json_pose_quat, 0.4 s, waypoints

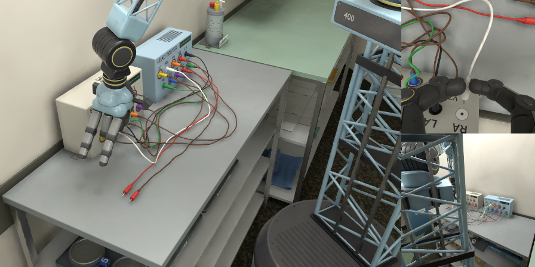R 766 -265 105, 0 -15 -99, 75 65 -10, 3, tips 0 -15 158, 30 126 156, 0 11 160, -30 126 156. Base. Camera 1048 683 790, -42 -71 -57, -87 48 4
{"arm": {"position": [0.766, -0.265, 0.105], "rotation": [0.032, 0.410, 0.909, -0.069], "gripper": 0.003, "thumb": [0.000, -0.015, 0.158], "index": [0.030, 0.126, 0.156], "middle": [0.000, 0.011, 0.160], "ring": [-0.030, 0.126, 0.156]}, "base": [0.000, 0.000, 0.000]}

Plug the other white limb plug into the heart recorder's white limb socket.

{"arm": {"position": [0.774, -0.274, 0.106], "rotation": [0.013, 0.402, 0.913, -0.063], "gripper": 0.000, "thumb": [0.000, -0.005, 0.151], "middle": [0.000, -0.006, 0.150]}}
